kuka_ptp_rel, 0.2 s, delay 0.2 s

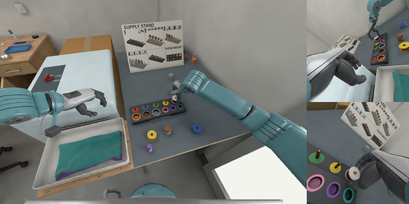R joints 58 28 -60 95 28 -76 51, 574 -126 43, 0 0 -100, 100 8 0, 51, tips 14 13 124, 21 79 125, 4 79 125. L joints 83 82 -89 139 48 -38 40, 418 218 147, 20 -14 -97, -80 55 -25, 32, tips 15 -23 124, 21 -70 125, 4 -70 125. Torso joints 307. Base. Head 0 50. Camera 145 0 518, 64 0 -77, 0 -100 0

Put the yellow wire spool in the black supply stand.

R: PTP_REL {A1 0.54, A2 0.19, A3 0.41, A4 0.97, A5 0.57, A6 -1.21, A7 -0.04}
R: GRIP(57.6)
R: SET_thumb({thumb_x -0.3, thumb_y -5.1, thumb_z 0.0})
R: SET_index({index_x 0.0, index_y 4.8, index_z 0.0})
R: SET_middle({middle_x 0.0, middle_y 4.9, middle_z 0.0})
L: GRIP(31.5)
